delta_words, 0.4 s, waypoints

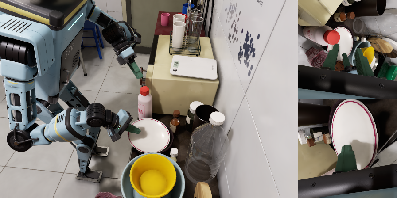R -49 722 563, 71 68 18, -57 71 -41, 0. L -42 549 733, 52 74 -43, 26 -62 -74, 36. Camera 850, 0 69 73, 100 0 0

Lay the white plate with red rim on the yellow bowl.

R left 59 down 5 near 14 tipaway 16 cw 11 tipright 8 open 27 L left 59 down 106 near 43 tipnear 15 ccw 12 tipleft 1
